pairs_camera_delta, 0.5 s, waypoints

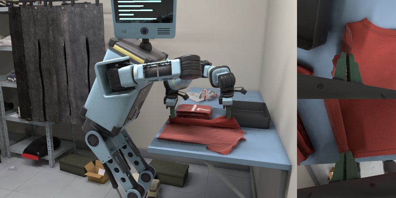R 138 95 1572, 7 89 45, -27 45 -85, 2. L 433 90 1483, 17 90 41, -26 44 -86, 4. Base. Camera 1361, 0 -97 -25

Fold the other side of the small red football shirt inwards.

R: position x=-7 y=+14 z=-19 rotation rx=+8.8 ry=+0.7 rz=-2.6 grip=+2 | L: position x=-9 y=+24 z=-24 rotation rx=+7.4 ry=+0.4 rz=-7.0 grip=+1 | base forward=+0 left=+0 turn_left=+0.0
